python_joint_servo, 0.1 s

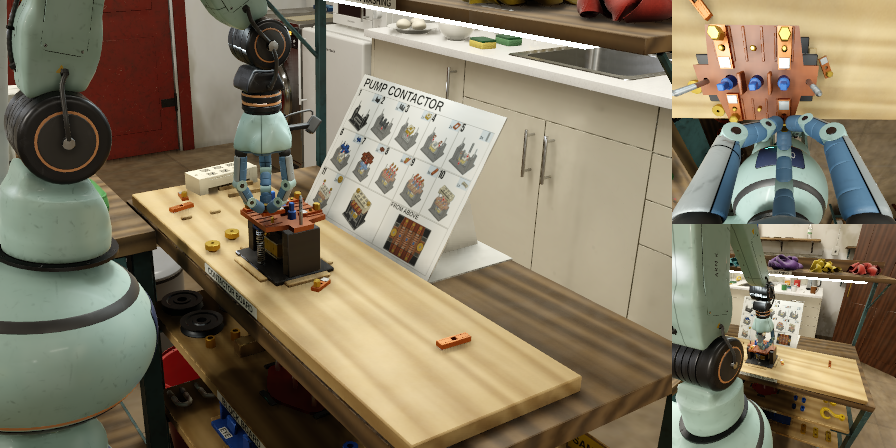R joints 1 -1 141 0 32 118, 275 -7 151, 0 0 -100, -48 -88 0, 5, tips 0 -10 146, 10 5 146, -9 5 146. Torso joints 283. Base. Camera -238 -1069 589, 48 79 -37, 86 -52 0
arm.servo_j([0.022, -0.009, 2.462, 0.001, 0.556, 2.053])
arm.gripper.move(0.005)
arm.move_thumb(0.000, -0.010, 0.146)
arm.move_index(0.010, 0.005, 0.146)
arm.move_middle(-0.009, 0.005, 0.146)
torso.move(0.283)
base.move(0.000, 0.000, 0.000)

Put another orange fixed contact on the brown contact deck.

arm.servo_j([0.004, -0.003, 2.464, -0.038, 0.549, 2.113])
arm.gripper.move(0.011)
arm.move_thumb(0.000, 0.008, 0.135)
arm.move_index(-0.013, -0.008, 0.129)
arm.move_middle(0.015, -0.008, 0.128)
